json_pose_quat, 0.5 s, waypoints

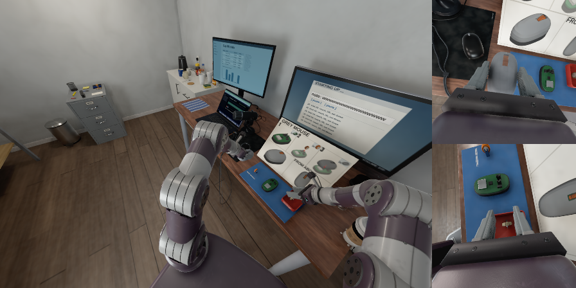R 551 -71 66, 24 60 -77, 92 -38 -1, 40. L 604 229 134, 67 -29 -68, -39 -92 1, 61. Base. Camera 12 46 757, 61 41 -68, 56 -83 0
{"right": {"position": [0.551, -0.071, 0.066], "rotation": [0.194, -0.782, -0.521, -0.281], "gripper": 0.040}, "left": {"position": [0.604, 0.229, 0.134], "rotation": [0.081, 0.900, -0.180, 0.389], "gripper": 0.061}, "base": [0.000, 0.000, 0.000]}

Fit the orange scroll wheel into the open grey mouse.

{"right": {"position": [0.599, 0.120, 0.081], "rotation": [0.200, -0.781, -0.514, -0.293]}, "left": {"gripper": 0.055}}
